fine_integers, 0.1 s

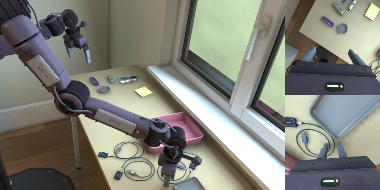R 460 -551 12, 0 0 -100, -76 -65 0, 32. L 400 151 215, 15 -1 -99, 42 -90 8, 110. Base. Camera -9 -1004 822, 48 68 -56, 84 -54 7
46039,-55093,1212,28500,-13114,-32,3201,39960,15074,21482,30124,6744,2281,11000,0,0,0

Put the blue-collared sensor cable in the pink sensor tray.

45995,-55036,1172,28490,-13111,-32,4,39961,15085,21488,30120,6744,2285,11000,2,2,4
